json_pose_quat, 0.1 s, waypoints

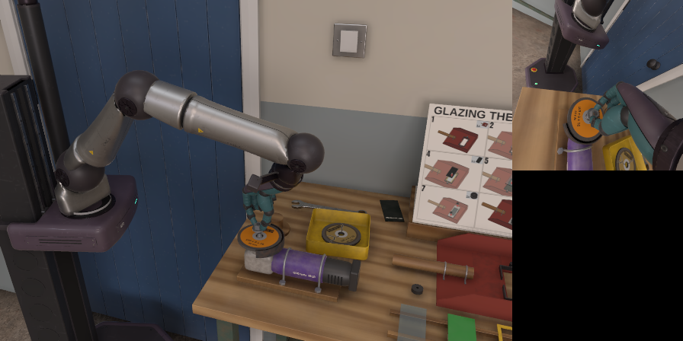R 519 -154 135, 0 0 -100, -71 70 0, 5, tips 15 34 124, 16 62 124, 7 45 62, -10 43 56, -22 42 51. Base. Camera 577 -1032 735, -6 88 -47, 100 6 -2
{"arm": {"position": [0.519, -0.154, 0.135], "rotation": [0.001, 0.384, -0.923, 0.001], "gripper": 0.005, "thumb": [0.015, 0.034, 0.124], "index": [0.016, 0.062, 0.124], "middle": [0.007, 0.045, 0.062], "ring": [-0.010, 0.043, 0.056], "little": [-0.022, 0.042, 0.051]}, "base": [0.000, 0.000, 0.000]}

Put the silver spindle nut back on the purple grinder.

{"arm": {"position": [0.519, -0.155, 0.127], "gripper": 0.000, "thumb": [0.015, 0.040, 0.122], "index": [0.016, 0.057, 0.123], "little": [-0.021, 0.041, 0.052]}}
